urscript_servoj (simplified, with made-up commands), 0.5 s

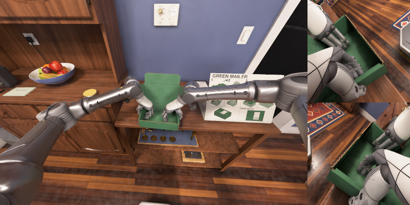R joints 83 50 -91 106 97 -45 -22, 615 -86 826, 0 -19 -98, 0 98 -19, 67, tips 12 10 134, 24 95 134, 6 92 135, -11 89 131. L joints 58 41 -53 103 81 -81 -28, 627 108 833, 2 26 -96, 6 96 26, 24, tips 15 -31 133, 25 -70 134, 7 -72 134, -11 -69 131. Torso joints 658. Base. Camera 160 6 1366, 75 5 -66, 7 -100 0
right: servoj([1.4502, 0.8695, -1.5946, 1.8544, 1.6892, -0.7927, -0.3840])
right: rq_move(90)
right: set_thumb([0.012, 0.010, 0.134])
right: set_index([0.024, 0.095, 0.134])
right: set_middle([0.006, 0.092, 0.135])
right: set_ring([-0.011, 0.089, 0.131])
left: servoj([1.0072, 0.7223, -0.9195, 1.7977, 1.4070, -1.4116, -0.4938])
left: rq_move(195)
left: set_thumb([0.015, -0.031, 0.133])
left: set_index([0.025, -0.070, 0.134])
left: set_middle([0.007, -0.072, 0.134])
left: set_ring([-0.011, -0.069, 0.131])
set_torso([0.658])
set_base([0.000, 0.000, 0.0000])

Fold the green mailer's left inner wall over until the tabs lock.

right: servoj([1.4532, 0.8497, -1.6269, 1.8478, 1.6517, -0.8086, -0.3573])
right: rq_move(86)
right: set_thumb([0.011, 0.008, 0.134])
right: set_index([0.025, 0.093, 0.135])
right: set_ring([-0.012, 0.089, 0.131])
left: servoj([0.9108, 0.7663, -0.8093, 1.7781, 1.5206, -1.3064, -0.6307])
left: rq_move(243)
left: set_thumb([0.018, -0.055, 0.125])
left: set_index([0.023, -0.057, 0.131])
left: set_middle([0.006, -0.065, 0.132])
left: set_ring([-0.011, -0.066, 0.130])
set_torso([0.656])
set_base([0.000, 0.000, -0.0001])
